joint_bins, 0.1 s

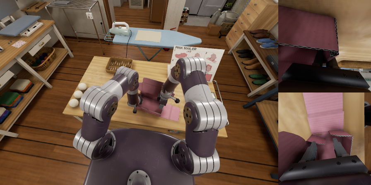R joints -12 40 29 98 -4 12 -64, 420 -116 76, 4 -1 -100, -98 17 -4, 55. L joints -20 39 55 86 12 -38 -5, 471 73 38, 61 -8 -79, 19 98 5, 16. Torso joints 823. Base. Camera 11 9 845, 54 7 -84, 13 -99 0

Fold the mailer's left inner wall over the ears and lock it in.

128 128 128 128 128 128 128 148 128 130 128 126 128 128 128 37 128 128 128 128
